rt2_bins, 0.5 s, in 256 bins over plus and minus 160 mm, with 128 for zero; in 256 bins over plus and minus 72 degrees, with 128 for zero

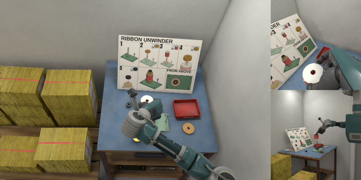R 558 -268 1034, 65 19 -73, 29 -96 0, 28, tips 15 17 124, 15 75 125, 6 45 63, -10 42 56, -22 41 51. Base. Camera 87 -192 1821, 56 -2 -83, 1 -100 4

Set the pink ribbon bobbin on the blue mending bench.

0 129 186 62 128 128 136 221 128 128 128 128 128 128 128 128 128 128 128 128 128 128 128 128 128 128
